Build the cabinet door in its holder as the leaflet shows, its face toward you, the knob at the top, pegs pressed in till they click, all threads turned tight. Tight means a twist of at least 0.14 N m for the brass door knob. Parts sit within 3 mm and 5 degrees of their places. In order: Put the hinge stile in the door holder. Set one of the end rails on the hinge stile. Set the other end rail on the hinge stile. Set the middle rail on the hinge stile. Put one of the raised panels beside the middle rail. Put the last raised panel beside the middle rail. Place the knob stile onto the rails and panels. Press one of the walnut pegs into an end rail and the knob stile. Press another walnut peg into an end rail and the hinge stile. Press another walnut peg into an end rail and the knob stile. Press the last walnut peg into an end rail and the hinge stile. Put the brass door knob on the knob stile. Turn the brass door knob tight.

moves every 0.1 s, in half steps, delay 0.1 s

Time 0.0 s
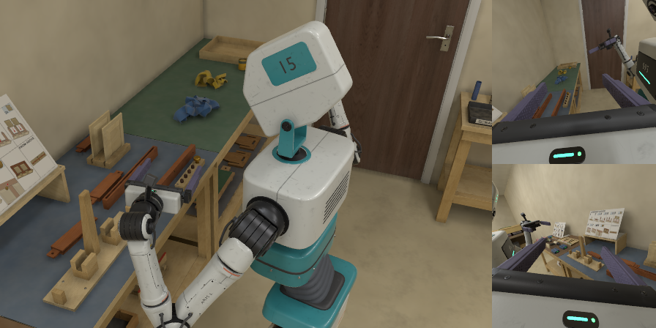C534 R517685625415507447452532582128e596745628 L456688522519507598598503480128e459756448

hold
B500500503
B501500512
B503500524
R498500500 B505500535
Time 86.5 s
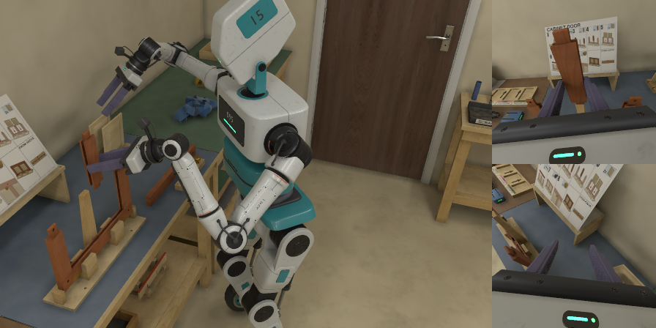C534 R378707635437572470458500591072e432691722 L393706547408535518520500598045e494744514

L494604499
L494606499
L494602501e553548526
L492596503e545542528
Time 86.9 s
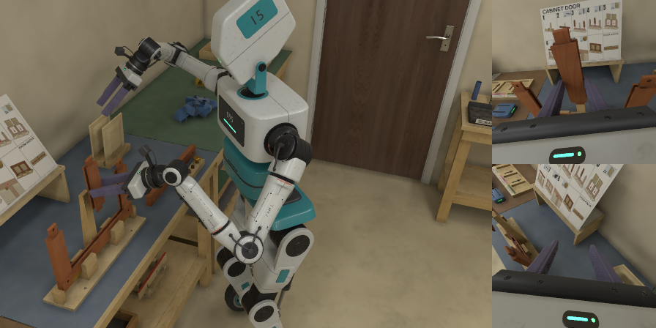C534 R378707635437572470458501591072e432691722 L392729547408535518519500598045e507756517

L489582505e534528520
L487566505500498500500
L490548503
L492534503
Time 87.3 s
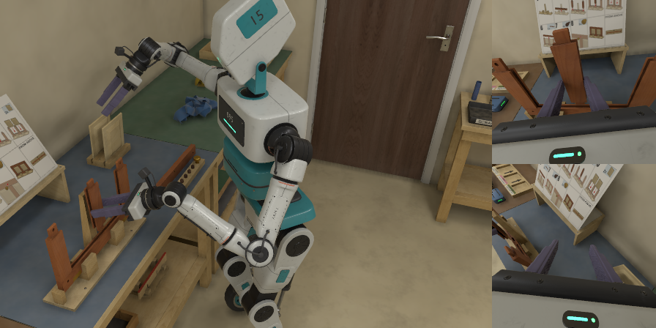C534 R378707635437572470458500591072e432691722 L389747548408535517518500598045e514763522

L496516502
hold
hold
hold
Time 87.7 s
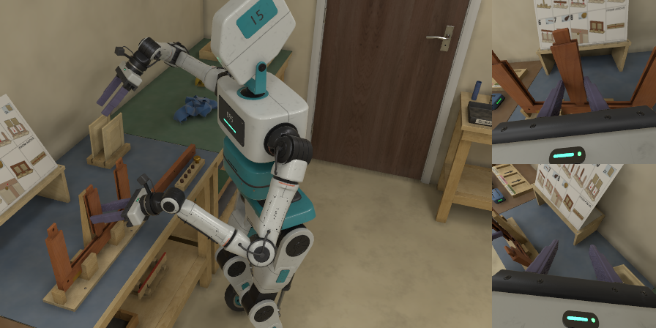C534 R378707635437572470458500591072e432691722 L388752548408535517518500598045e515764523

L498502500498500502500
L494504501494498501500
L492506501494498499500
L492506501494498499500
L496508502
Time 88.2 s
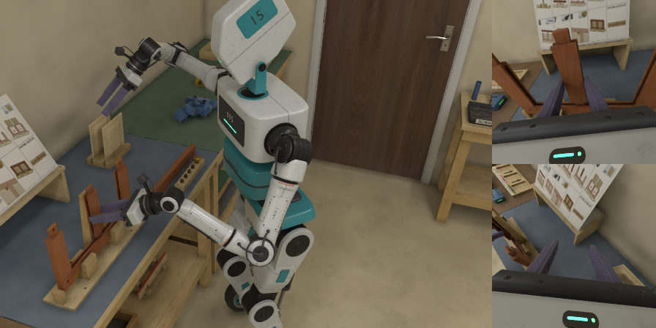C534 R378707635437572470458500591072e432691722 L387753548408536515517503598045e515764524

L498508502498500502500
L500508500
L500510498
L500510498
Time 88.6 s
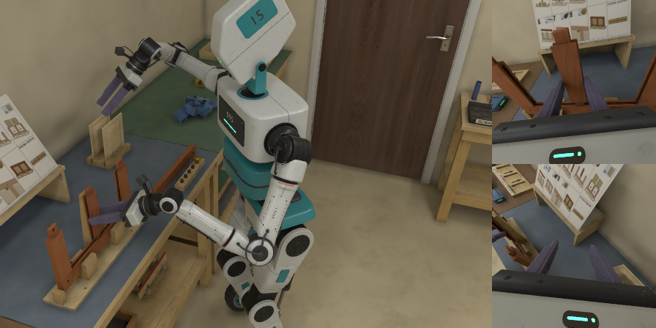C534 R378707635437572470458500591072e432691722 L387755548408535514517506598045e515764525

L500510500
L500508500
L500508500
L500510500
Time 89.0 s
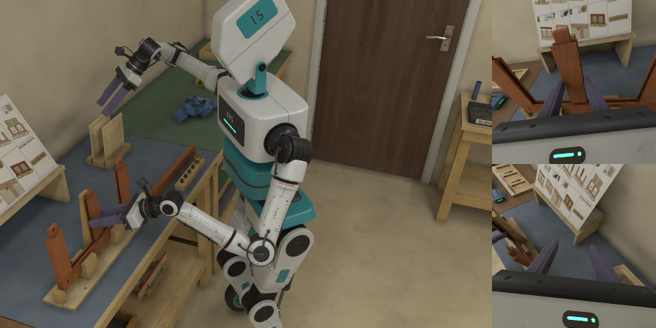C534 R378707635437572470458500591072e432691722 L386757548407535514517506598045e516765525

L500510500
L500510500
L500510500
hold
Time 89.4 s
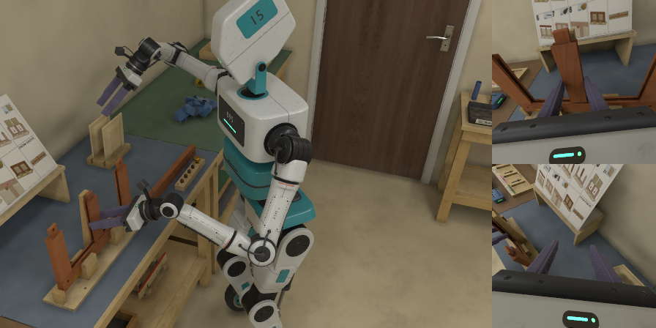C534 R378707635437572470458500591072e432691722 L386759548407535514517506598045e517765525

hold
L500504500500500498521
hold
hold
hold
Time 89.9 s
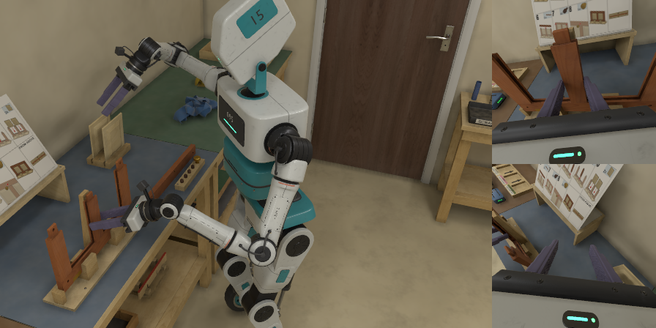C534 R379707635437572470458500591072e432691722 L386759548407535514517506598047e517766525

hold
hold
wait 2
R498506514502496498462 L514492500
R494514530504492497500 L532486498
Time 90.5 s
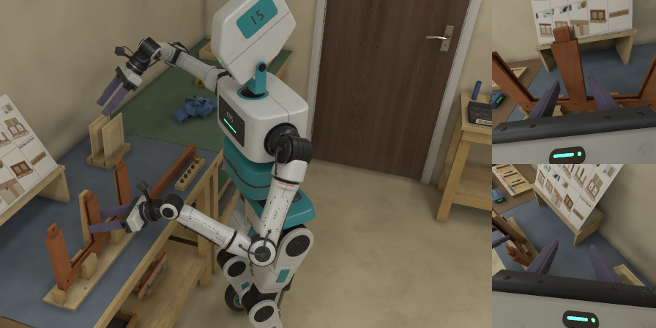C534 R378707635437572470458500591072e432691722 L386760548408536514517506598066e517766526

R487520545509488495500 L549482494
R475522553513482491500 L560476489
R464526562514474488500 L570466484
R459528572514470488500 L576456475
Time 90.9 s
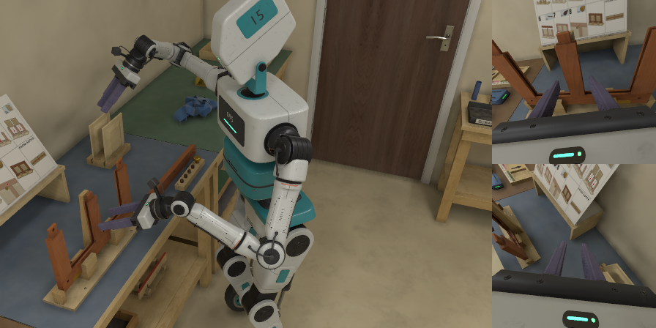C534 R375711644443576469449497586034e437693727 L397756547408536514517506598066e524766523

R466530585513472490500 L572444468500504498500
R473530591511472489500 L565436461501510494500
R483532593509472489500 L560432455501516490500
R489534593509474491500 L554430452499520488500
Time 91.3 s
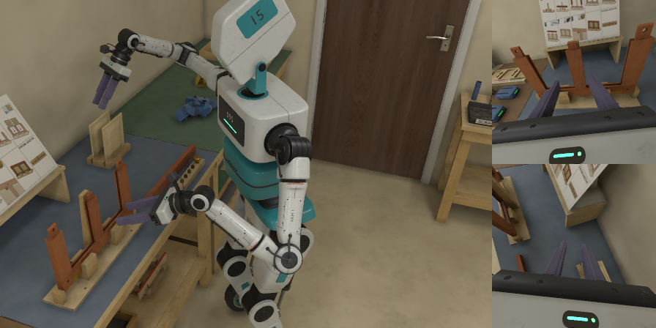C534 R368718662458584466431495572034e443696732 L413744540409537517520505598066e535760511

R495534596507476495500 L552426452499522488500
R501536597505476495500 L550426452500524486500
R507538595504476497500 L550428454500524486500
R513540592504476498500 L548432455499520488500
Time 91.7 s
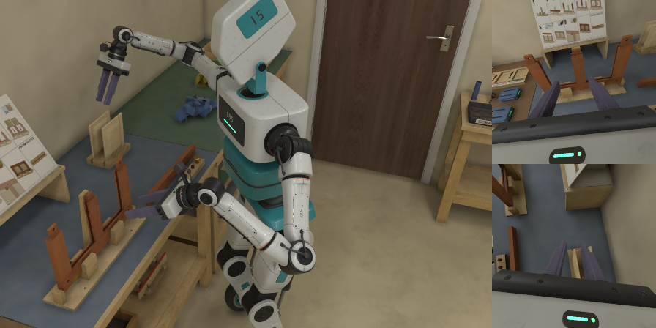C534 R366725683470588462418497557034e449697736 L424729530417546531536503593066e539743495

R522540585502476498500 L543442463499516492500
R529540574502478500500 L536454470499514494500
R524544553502482502500 L527468479498510496500
R514548532502484502500 L518478486498504496500
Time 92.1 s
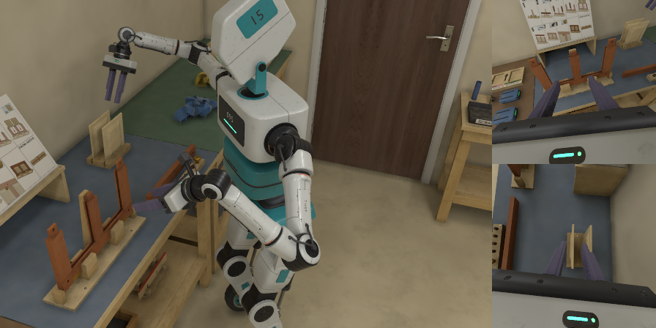C534 R371734701478588458409497541034e457697740 L434716521425552541548500588066e540732489

R505542513502488502500 L509488491500502498500
R500530502502494500500
R500516498500498500500 L500500500500500500500
L498500500
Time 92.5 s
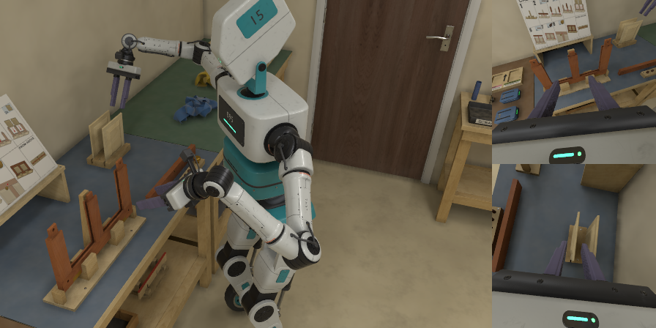C534 R372743706480588457406495533034e460697741 L437713519427553543550500586066e540730488

hold
hold
R495506493500498500500
R491516489
